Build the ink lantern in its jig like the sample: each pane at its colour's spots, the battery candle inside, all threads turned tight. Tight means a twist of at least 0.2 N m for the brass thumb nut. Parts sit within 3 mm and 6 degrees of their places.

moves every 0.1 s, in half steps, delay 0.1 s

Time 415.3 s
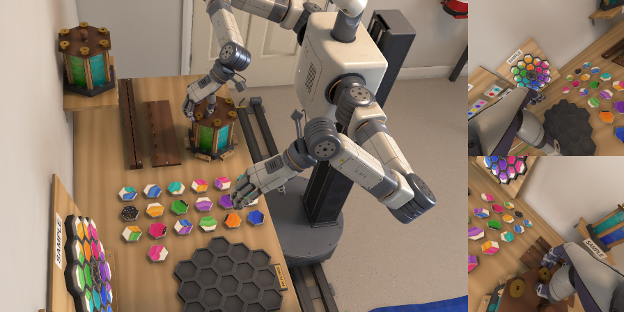C548 R499759525500600501411501454035t515522625i524571625m506572625r490540566l479539559e505699615 L536722422500600500598500521096t515512623i521394624m504394625r487393622l472396602e628720425

R498502501497396499500
R498500501497404499500
R497500499499408498500
R497500499499410498500
R497502499499410498500
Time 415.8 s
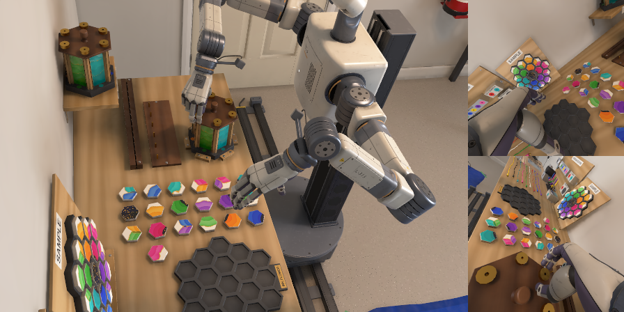C548 R499759525500600501477501403034t515522625i524571625m506572625r490540566l479539559e504709631 L536722422500600500598500521096t515512623i521394624m504394625r487393622l472396602e628720425

R497502499500404500500
R500502500500398500500
R500500500500392500500
R500500500500384500500
R499500498500382500500t500506500i500495500m500491500
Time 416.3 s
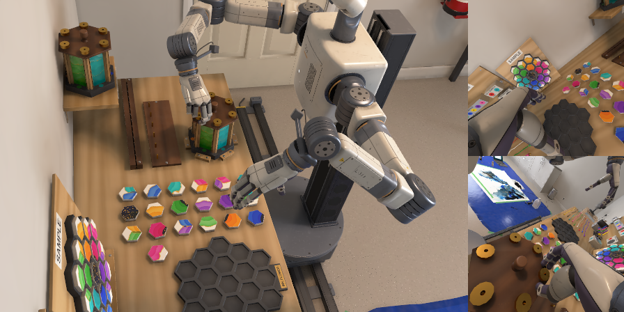C548 R498759525500600500558500419034t515522625i524571625m506572625r490540566l479539559e502722622 L536722422500600500598500521096t515512623i521394624m504394625r487393622l472396602e628720425

R501502497500380500500e510498381
R501500497500390500500m500495500
R502502499501412502500t500505500i500495500m500497500e518474407
R500502500t500502499i500499500m500499500e512470454 Le500500500
R498502501503508501500t500507498i500498499m500497499r500500498l500500499e498480507
